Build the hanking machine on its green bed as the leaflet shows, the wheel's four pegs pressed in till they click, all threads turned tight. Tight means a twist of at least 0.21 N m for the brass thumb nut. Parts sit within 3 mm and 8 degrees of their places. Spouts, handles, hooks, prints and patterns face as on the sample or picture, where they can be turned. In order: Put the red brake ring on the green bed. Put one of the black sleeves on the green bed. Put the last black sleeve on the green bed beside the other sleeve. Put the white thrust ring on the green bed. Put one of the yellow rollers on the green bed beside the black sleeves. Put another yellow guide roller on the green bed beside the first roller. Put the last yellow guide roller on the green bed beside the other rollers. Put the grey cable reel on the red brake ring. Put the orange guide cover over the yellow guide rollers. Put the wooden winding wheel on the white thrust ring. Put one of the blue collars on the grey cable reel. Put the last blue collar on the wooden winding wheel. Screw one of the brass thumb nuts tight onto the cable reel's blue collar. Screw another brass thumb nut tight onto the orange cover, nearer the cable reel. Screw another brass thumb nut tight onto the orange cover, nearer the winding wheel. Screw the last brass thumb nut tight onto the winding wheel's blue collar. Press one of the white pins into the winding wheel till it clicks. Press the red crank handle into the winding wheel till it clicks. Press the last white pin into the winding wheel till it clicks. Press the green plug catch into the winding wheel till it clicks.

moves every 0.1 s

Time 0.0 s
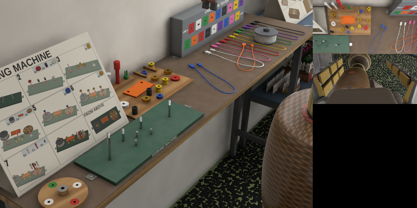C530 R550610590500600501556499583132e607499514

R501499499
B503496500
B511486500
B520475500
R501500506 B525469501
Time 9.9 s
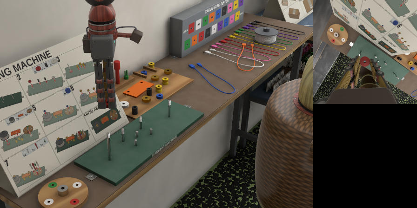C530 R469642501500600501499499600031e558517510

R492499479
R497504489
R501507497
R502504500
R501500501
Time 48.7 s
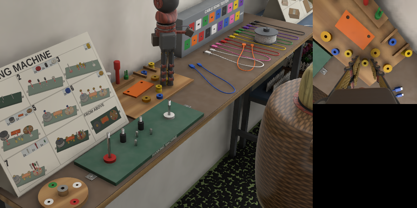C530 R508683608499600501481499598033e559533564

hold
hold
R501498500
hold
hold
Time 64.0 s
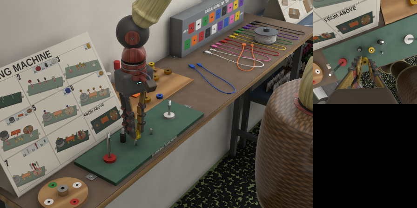C530 R486673513499600500581501559019e553523514

R501509501
R501509500
R502509500
R502509500
R501508500
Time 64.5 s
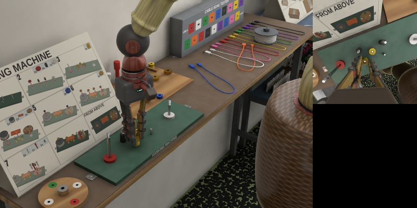C530 R486679513499600500581501559019e550526514

hold
hold
hold
R501499501500500500511
hold
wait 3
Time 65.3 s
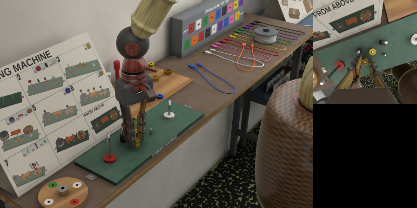C530 R486680513499600500581501559024e549527514

hold
hold
hold
R502494500
R501486500
R501477500
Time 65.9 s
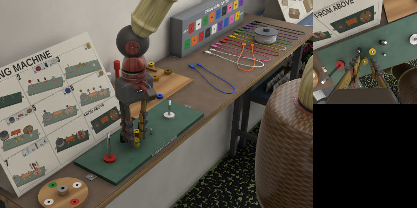C530 R486678513499600500581501559030e550526514

R501472500
R502473505
R503478513
R503484526500499500500
R504488540501498500500
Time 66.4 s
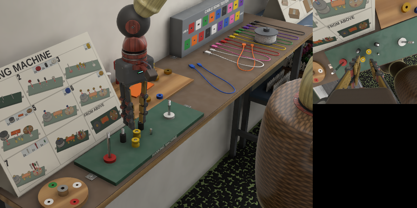C530 R486666518499600500581501559030e557520517

R505491552501497501500
R506493557502496501500
R507496558502495501500
R506497558503495501500
R506498558503495502500
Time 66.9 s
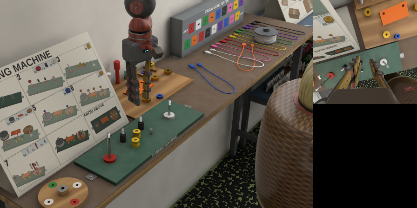C530 R489664547497600502576501565030e560519529

R506498558503494502500
R506499559503494502500
R506499559503494501500
R506499559503494501500
R506499558503495502500
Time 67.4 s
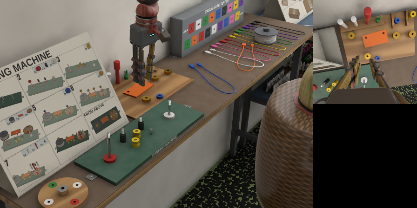C530 R491664577494600505569500572030e562521542

R505499558503495502500
R506498558503494502500
R506499558503494502500
R505499558503495502500
R505501556502495502500
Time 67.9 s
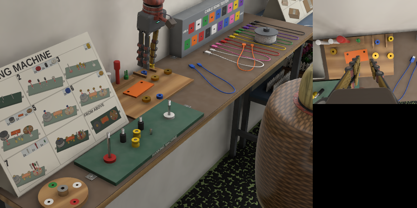C530 R493664607490599508562500579030e563525556

R505501554502495502500
R505503551502496502500
R505504549502497502500
R505506542502498501500
R504509533
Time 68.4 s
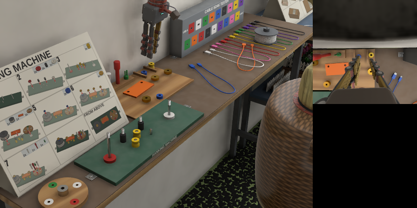C530 R495667633487599509557500582030e563532569

R502511521
R501511509
R501508501
hold
hold
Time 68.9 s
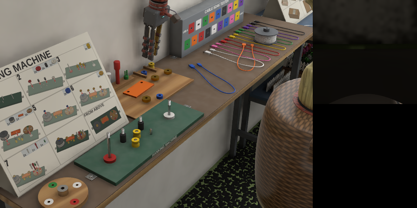C530 R496672639487599510556499583030e561537574

hold
hold
R501504500500501500500
R501509499500502500500
R501514499500503500500
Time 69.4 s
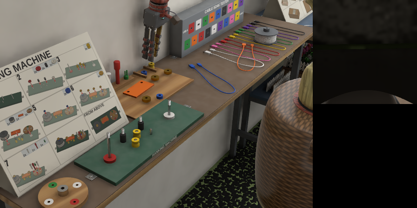C530 R496674639487599510558499582030e561538574

R501515499
R501512499500501500500
R501507500
R501502500
hold
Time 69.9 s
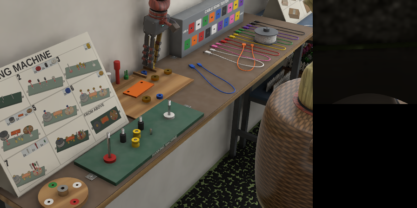C530 R496680639487599510559499581030e559541576

hold
R500498499500500501470
hold
hold
hold
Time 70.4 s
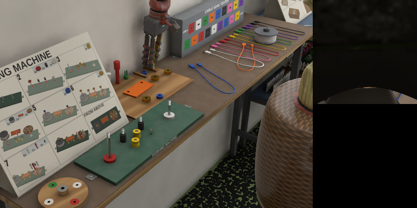C530 R496680639487599510559500581028e559541576

hold
hold
hold
hold
R501498499
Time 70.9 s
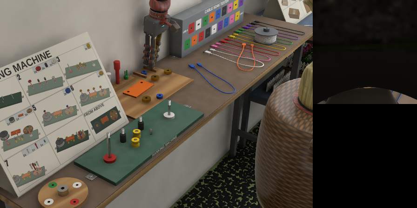C530 R496680639487599510559500581019e559541576

R501494499
R501489499
R501485500
R501484500
R500481500
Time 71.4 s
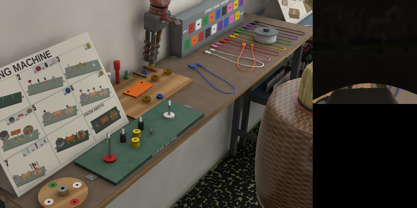C530 R496675639487599510559500581019e561538575

R500480499
R501483499
R501488499
hold
hold
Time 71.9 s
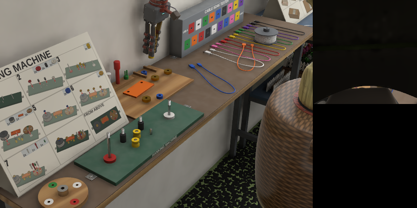C530 R496668639487599510559500581019e562535573

R501498499
hold
hold
Re493502506
hold
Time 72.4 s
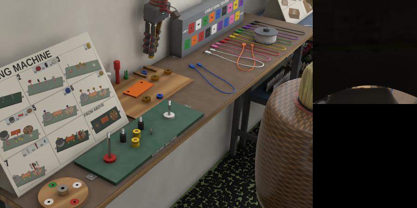C530 R496668639487599510559500581019e562535573

hold
R500493494
R501488486
R500485472500499500500
R500486458500497499500
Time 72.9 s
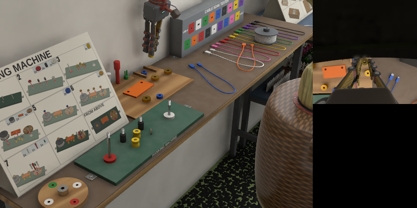C530 R496665633486599510559500581019e563531569

R499488448500494499500
R499490443500492500500
R500492442499490500500
R500493442499490500500
R500494441499490500500
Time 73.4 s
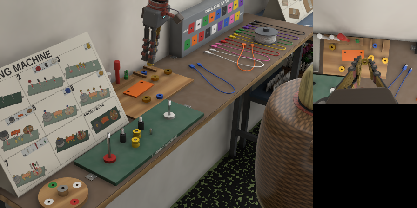C530 R495661605486599509547499588019e567521553

R499494441499490500500
R500495441499490500500
R500495442499490500500
R500495442499490500500
R500495442498490500500
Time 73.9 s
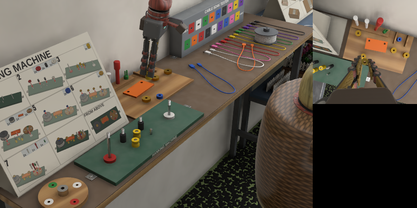C530 R495659574484599507531498595019e570515538

R500496443498490500500
R499497444499490500500
R499498445499490500500
R500499447499491500500
R500502449499492500500
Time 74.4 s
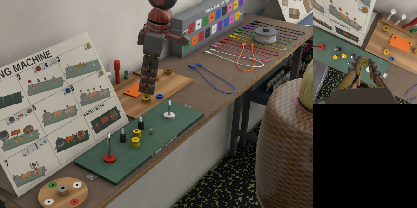C530 R494658545484599504514499599019e573512526

R500506452499493500500
R500511461
R500515471499498501500
R501516484
R501512495
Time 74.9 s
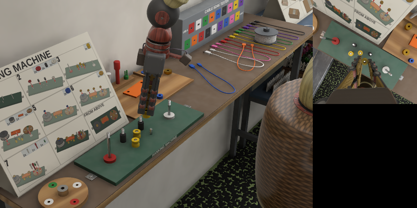C530 R494665527483599502507499600019e569514520

R501506500499500500500
hold
hold
R502498500
hold
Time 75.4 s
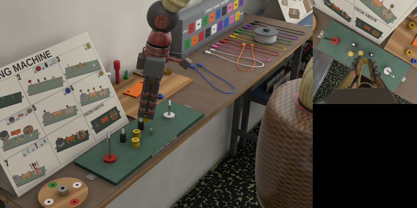C530 R494667527483599502507500600019e568515520

hold
hold
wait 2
R507503501
R511508501
R510512500
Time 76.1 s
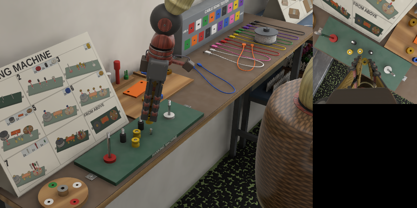C530 R496669527483599501507500600019e567516520

R506513500
R503513500
R502510500
R502509500
R502509501
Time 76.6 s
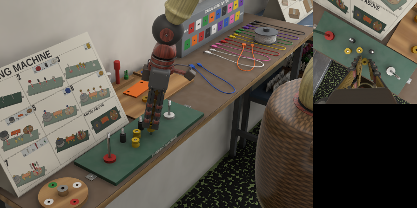C530 R497676527484599501507500600019e563519521

R501509501
R501508501
hold
R501501501
hold
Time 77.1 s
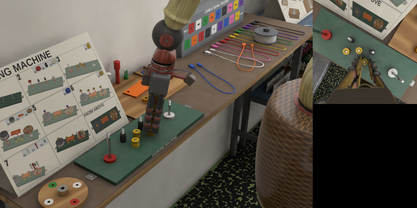C530 R497679527483599501507500600019e561521521

hold
R501499501500500500511
hold
hold
hold
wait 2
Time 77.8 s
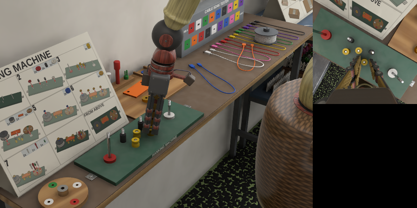C530 R497679528484599501507500600030e560521521

hold
hold
R502494500
R501487500
R501478500
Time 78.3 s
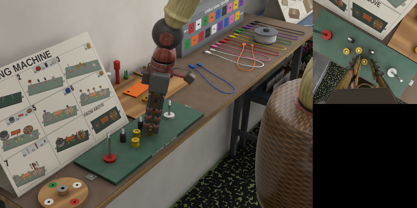C530 R497677527483599501507500600030e562520521

R501471500
R505468506500500500507
R511472515
R519478528
R525483538
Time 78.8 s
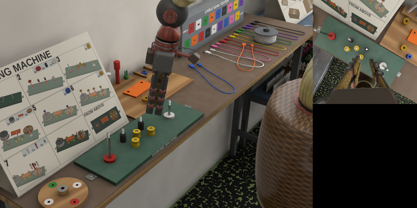C530 R501664533483599501507500600030e574512522

R530487545
R532490547500500499500
R532493548500500498500
R532495548
R532496548501500498500
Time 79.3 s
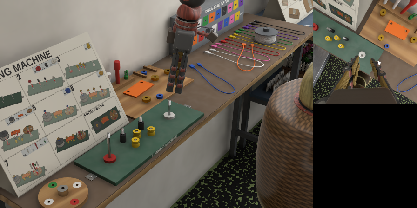C530 R516660557485599500507501600037e585509530

R532496548501500498500
R532497549
R532498549501501498500
R532498549501501498500
R532498548501500498500
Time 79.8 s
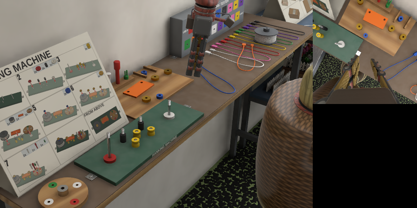C530 R532659582487599500507501600037e590509539

R532497549501500498500
R533497549501500497500
R533498548
R532498548501500498500
R532498548501500498500
